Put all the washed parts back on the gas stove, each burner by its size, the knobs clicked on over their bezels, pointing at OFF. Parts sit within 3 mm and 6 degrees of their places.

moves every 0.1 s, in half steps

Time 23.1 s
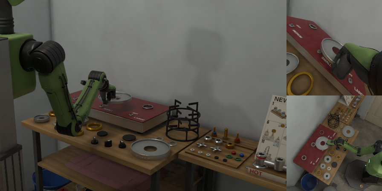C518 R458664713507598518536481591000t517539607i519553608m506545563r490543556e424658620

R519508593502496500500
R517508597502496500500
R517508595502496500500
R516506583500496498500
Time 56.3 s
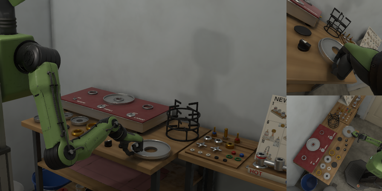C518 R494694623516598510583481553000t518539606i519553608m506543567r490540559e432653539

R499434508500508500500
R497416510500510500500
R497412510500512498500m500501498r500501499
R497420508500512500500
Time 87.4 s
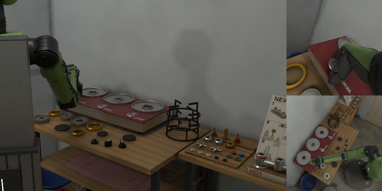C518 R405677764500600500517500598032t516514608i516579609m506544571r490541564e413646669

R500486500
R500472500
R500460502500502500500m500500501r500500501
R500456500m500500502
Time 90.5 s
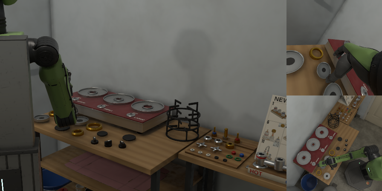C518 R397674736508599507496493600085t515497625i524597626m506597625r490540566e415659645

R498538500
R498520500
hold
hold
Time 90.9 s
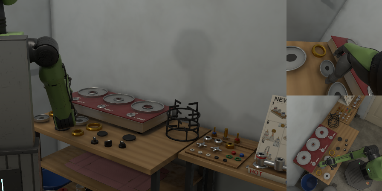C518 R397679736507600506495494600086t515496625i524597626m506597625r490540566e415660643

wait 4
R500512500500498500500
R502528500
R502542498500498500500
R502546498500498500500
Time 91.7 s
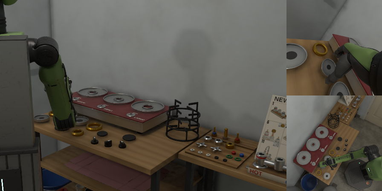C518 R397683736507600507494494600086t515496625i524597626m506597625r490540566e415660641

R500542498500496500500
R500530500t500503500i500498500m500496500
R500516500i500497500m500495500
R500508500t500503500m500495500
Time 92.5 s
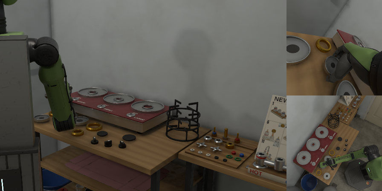C518 R397691736507600507492494600074t515502624i524592625m506589625r490540566e415661639

Ri500494500m500495500
Rt499500500i500495500m499500500
Rt500505500i500498500m500498499
Rt501518500i499493500m500493499r500500498
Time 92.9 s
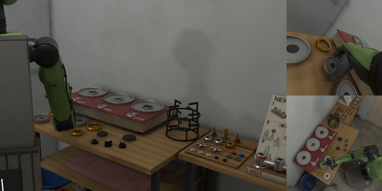C518 R397691736507600507492494600068t515503624i524586625m506586625r490540566e415661639

Rt502529498i499488500m500487498r500500497
Rt502531496i499485499m500485497r500500497
Rt501531496i499484499m500484497r500500497
Rt501530496r500500497
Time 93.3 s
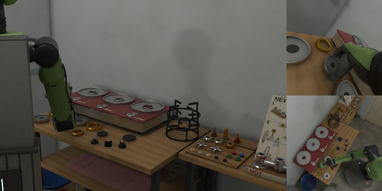C518 R397691736507600507492494600065t516507625i524586625m506586625r490540562e415661639

R500496500500500500500r500500497
R500480500r500501497
R500456502500502500500
R501428506500504500500i498484499r500501498
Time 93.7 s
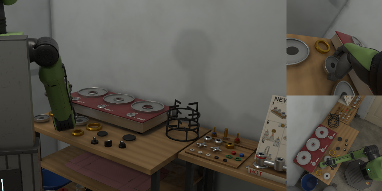C518 R397687736508599507493494600065t515507625i524586625m506586625r490541558e415660640

R501410514500506500500
R505408536500508500500t502530496r500501498
R512416561500510500500
R518438587500510498500
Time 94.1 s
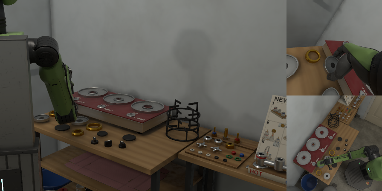C518 R399669743508599507499494600065t515506625i524586625m506586625r490542556e414656653

R524458600500510498500
R525470608500508500500
R525474608500508500500
R524478606
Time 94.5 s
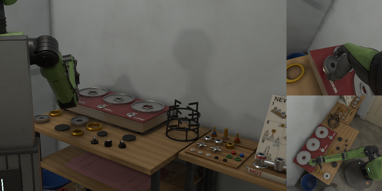C518 R404661764508600505505495600065t515506625i524586625m506586625r490542556e413643672

R526484600502504500500
R522494584
R519506567
R512518543
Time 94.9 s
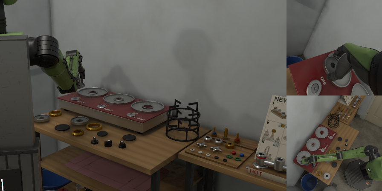C518 R408660781508600505507495600065t515506625i524586625m506586625r490542556e411629684

R506522524
R503518508
R500506502
hold
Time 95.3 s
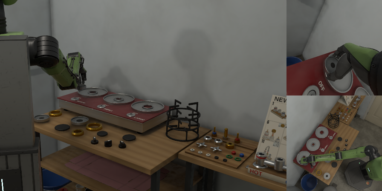C518 R409663785508600505506494600065t515506625i524586625m506586625r490542556e411627686

hold
hold
B500500491
B500500475
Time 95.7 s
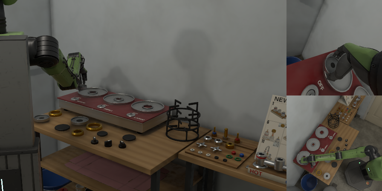C518 R412663785509599506508494600065t515506625i524586625m506586625r490542556e411627686

R502500500 B500500455
R504500498 B500500441
R504498498 B500500433
B500500432
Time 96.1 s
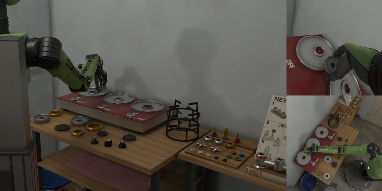C518 R445663774509599504525494597065t515506625i524586625m506586625r490542556e426627678

B500500436
R498500500 B500500446
R498500500 B500500461
B500500480
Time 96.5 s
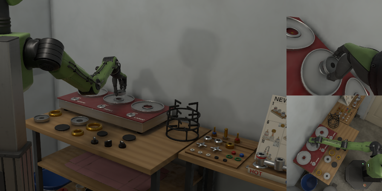C518 R469663762510599503538494592065t515506625i524586625m506586625r490542556e439627667

R496498502
R494498503
hold
hold
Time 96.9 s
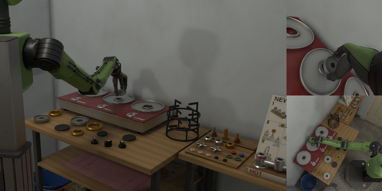C518 R470663761510599503538494592065t515506625i524586625m506586625r490542556e440627667

hold
R490500505500498500500
R481500512500494500500
R483500510
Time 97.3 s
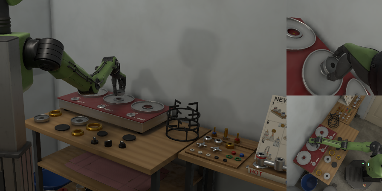C518 R468663763510600503536494593065t515506625i524586625m506586625r490542556e439627667

hold
hold
hold
hold
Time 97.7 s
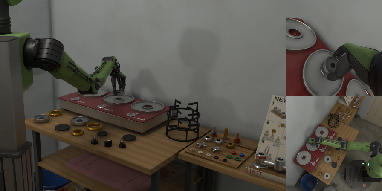C518 R468663763510600503536494593065t515506625i524586625m506586625r490542556e438627668

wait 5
R500498500
hold
hold
R502516500502502500500
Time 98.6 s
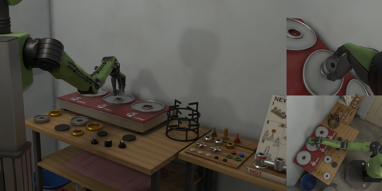C518 R468663763510600503536494593065t515506625i524586625m506586625r490542556e438627668

R502534500502502502500
R502538498
R500526500t501523498i499488499m500489499r500501500
R498516500t500508500i499496500m500496500
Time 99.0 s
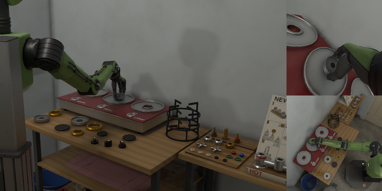C518 R468670763509600504537493593065t515506625i524586625m506586625r490542556e438628667

R498508500t500499500i500501500m500501500r500499500
Rt500498500i500502500m500502500r500499500
Rt500497500i500503500m500503500
Rt500497500i500504500m500504500
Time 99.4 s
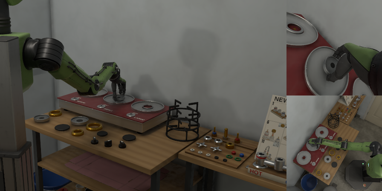C518 R468671763509600504537493593071t515503625i524589625m506588625r490542556e438628667

Rt500495500i500506500m500506500r500499504
Rt500497500i500504500r500498506
Rr500499507
R500496500r500500505
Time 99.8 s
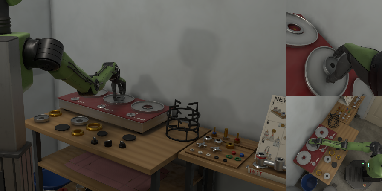C518 R468671763509600504537493593080t515499625i524594625m506594625r490540562e438628667

R500480500r500500504
R498460498
R488448483500502500500
R478452462t500504500i500496500m500496500
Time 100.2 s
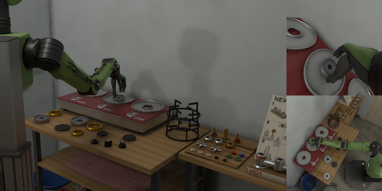C518 R467664762509600504537493593080t515499625i524594625m506594625r490540566e438629666

R466472439498502500500i500495500m500495500
R456490424t500504500i500495500m500495500
R447504413496500502500i500499500m500499500
R443512405496498502500t500512500i499494500m500494499r500500498
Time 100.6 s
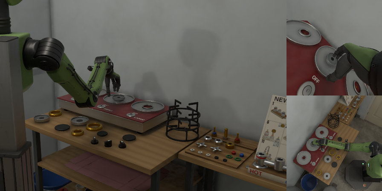C518 R459660747508600503538494592071t515503625i524589625m506589625r490540566e437641655

R440514401498496502500t500503500i500498500m500498500r499500500
R440514399498496502500t500513500i500493500m500493500r500500498
R440514401498494504500t500495500i500503500m500502501r500500501
R440514401498494504500m500503500
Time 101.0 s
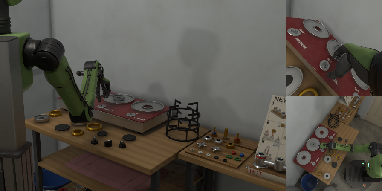C518 R447663726507600503535495594056t515513625i524584626m506584625r490540565e433653639

R440514401496492504500
R440514401496490504500
R440514401496490504500
R442516399496488504500
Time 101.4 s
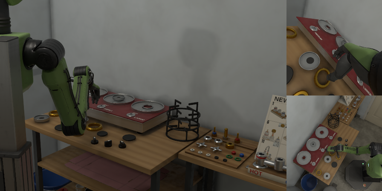C518 R434665706504600502529497596068t515505625i523588625m506588625r490540566e427661622

R444524403496486504500
R447534409496488504500
R457552426496490504500
R469564447498492504500
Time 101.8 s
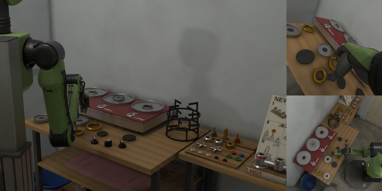C518 R424672687501600501521499598068t515505625i523588625m506588625r490540566e418664602

R481558472498494502500
R493544491
R498524500
hold
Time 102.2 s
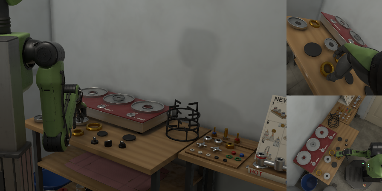C518 R422681684500600500518500598068t515505625i523588625m506588625r490540566e415664593

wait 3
R500500500
hold
hold
R498514500
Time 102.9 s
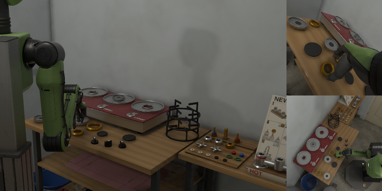C518 R421682684500600500518500598068t515505625i523588625m506588625r490540566e415664593

R498528498
R500540498
R500544500500498500500
R500538500
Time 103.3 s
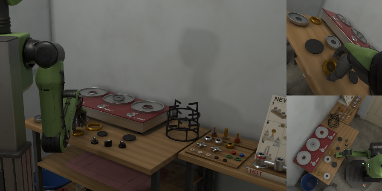C518 R421689683500600500518500598068t515505625i523588625m506588625r490540566e414664590

R500528500t500503500i500496500m500496500
R500516500t500504500i500495500m500495500
Ri500495500m500495500
R500502500t500503500i500495500m500495500
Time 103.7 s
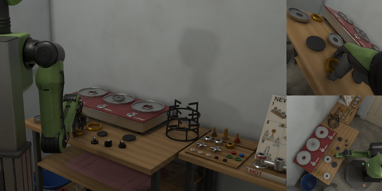C518 R421693683500600500517500598062t515508625i523584625m506584625r490540566e414664589

Rt500503500i500495500m500495500
Ri500499500m500499500
Rt500513499i500495500m500495499r500500498
Rt501522497i499491499m500491498r500500497
Rt501525497i499489499m500489498r500500497
Rt501525496i499485498m500486497r500500497
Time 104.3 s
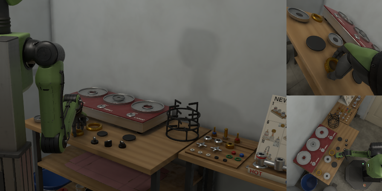C518 R421693683500600500517500598056t515511624i524582626m506582625r490540563e414664589

Rr500500497
R500498500t502525496r500500497
R500480500r500501497
R500456504500502500500
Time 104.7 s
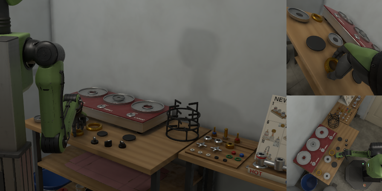C518 R421692683500600500517500598056t515511625i524581625m507581625r490541559e414664589

R508432517502504500500r500501498
R520420536502506498500
R532426561500510498500r500501498
R544440580500514498500
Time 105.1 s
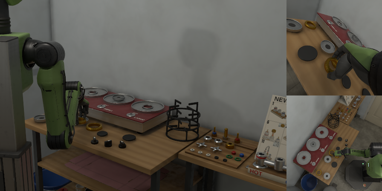C518 R424679688501600501521499598056t516511625i524581625m507581625r490542557e419664602

R551458591500516498500
R554466597500516498500
R554470597500516498500
R556470597500516498500
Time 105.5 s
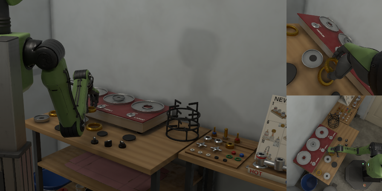C518 R435670707502600500531499595056t516511625i524581625m507581625r490542556e427660625

R555470595500514500500
R557470595500512500500
R557470595500512500500
R557470595502510500500
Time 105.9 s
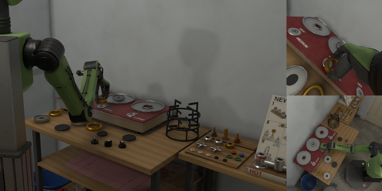C518 R448664730501600499542501591056t516511625i524581625m507581625r490542556e433650644

R557470595502508500500
R557470595500506500500
R555472593500506500500
R551476586502504500500
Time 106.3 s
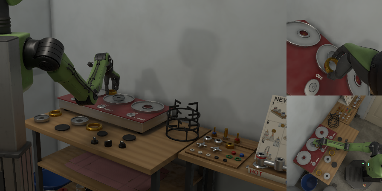C518 R460658750500600498547502588056t516511625i524581625m507581625r490542556e437635661

R543488572504502500500
R534500557504500500500
R522514536
R512520519
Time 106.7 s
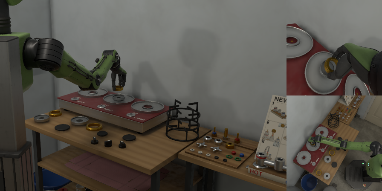C518 R467657762499600499547501588056t516511625i524581625m507581625r490542556e439622670

R505516506
R502506500
hold
R500500500
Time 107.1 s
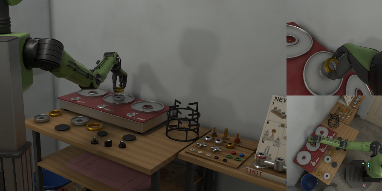C518 R468659763500600500547500588056t516511625i524581625m507581625r490542556e439622670

hold
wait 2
R498510500
R500524500500498500500
R500532500
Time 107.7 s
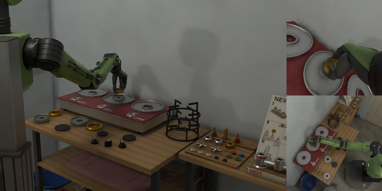C518 R468662763500600500547500588055t516511625i524581625m507581625r490542556e439622670

R500528500
R498522500
R498516500t502520498i499489499m500490498r500501500
R500510498t501507500i499496500m500497500r500501500
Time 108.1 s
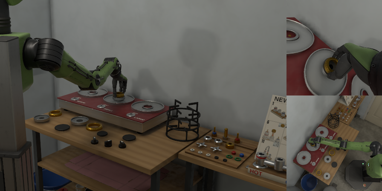C518 R468667763500600500546500589056t516511625i524581625m507581625r490543556e439623670

R500504498t500499500i500501500m500501500r500499500
Rt499498500i500502500m500502500r500499500
R500504500500500500500t499498500i500503500m500503500
Rt500497500i500504500m500505500
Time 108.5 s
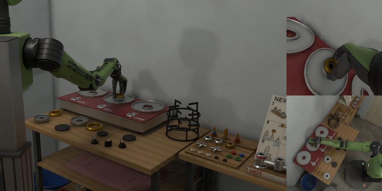C518 R468667763500600500546500589060t515508625i524583625m507582625r490542556e439623670

Rt500497500i500505500m500507501r500499504
Rm500508501r500498506
Rm500502500r500499507
Rr500500505
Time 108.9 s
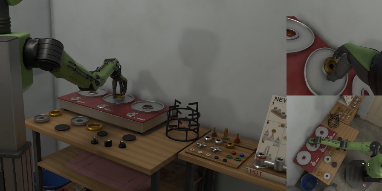C518 R468668763500600500546500589069t515505625i524588625m507590626r490540562e439623670

Rr500500504
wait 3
Rt500501500
hold
hold
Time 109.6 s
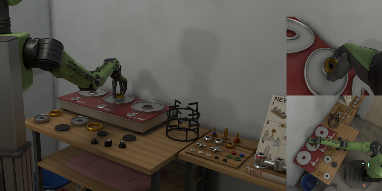C518 R468668763500600500546500589068t515505625i524588625m507589625r490540566e439623670

R500478500
R500460498t500503500i500496500m500496500
R496454480500504500500t500511500i500488500m500488500
R492464455498506500500m500488500
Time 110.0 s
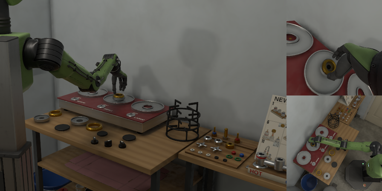C518 R467661760500600500548500588054t515512625i524580626m507581625r490540566e439624669

R487484431498508500500t500501500i500499500m500499500
R486502417498510500500t500509499i499496499m500496499r500500499
R481516405498512500500t499503500i500498500m500498500r500500501
R478520398500512500500i500497500
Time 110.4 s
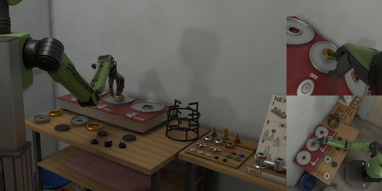C518 R464661743500600500554500584043t515518625i524576625m507576625r490540566e440638657

R477524392500512500500t500507499i500495500m500496500r500500499
R479526388500512500500t500500499i500499500m500499500r500500499
R477526388498512500500t500499500i500501500
R477524390498510500500r500500501
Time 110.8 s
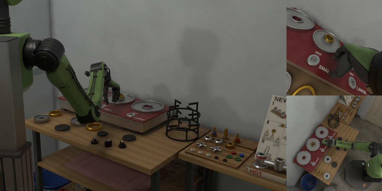C518 R459666720501600500561499580041t515519624i524575625m507575625r490540565e442651637

R477524390498510500500
R477524390500508500500t500499500
R477524390500508500500
R477524390498506500500
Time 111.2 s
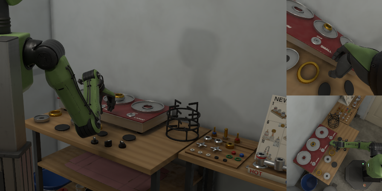C518 R455670697501600501565499576043t515518624i524575625m507575625r490540566e444657615

R477524390498504500500
R477524390
R477524390
R478524394498498502500
